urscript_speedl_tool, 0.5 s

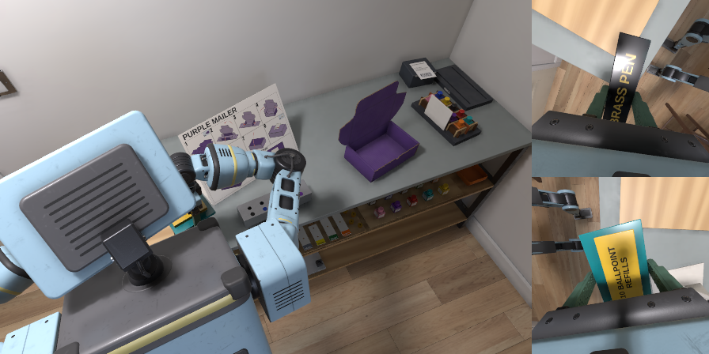R -277 1001 602, -9 99 -6, -59 0 81, 89. L -595 1063 462, 8 99 6, 59 0 -81, 41. Base. Camera 1184, -3 81 59, 100 4 0

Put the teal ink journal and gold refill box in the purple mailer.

speedl(in_tool([0.000, 0.000, 0.000, 0.00, 0.00, 0.00]), a=5) # right
rq_move(71) # right
speedl(in_tool([0.000, 0.000, 0.000, 0.00, 0.00, 0.00]), a=5) # left
rq_move(183) # left
set_base([-0.009, -0.125, -0.004])
